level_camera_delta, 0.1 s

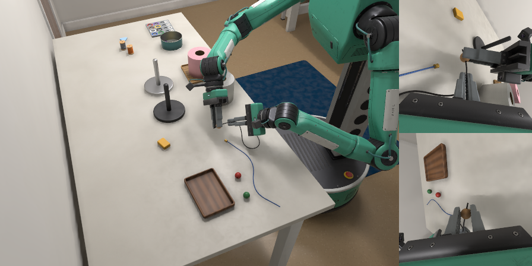R 39 832 852, 6 72 -69, -43 64 63, 20. L 92 835 864, -82 45 35, -8 -71 70, 3. Camera 1676, -2 72 70, 100 3 0

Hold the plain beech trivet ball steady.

R500500500500500500480 L488500497502498492503
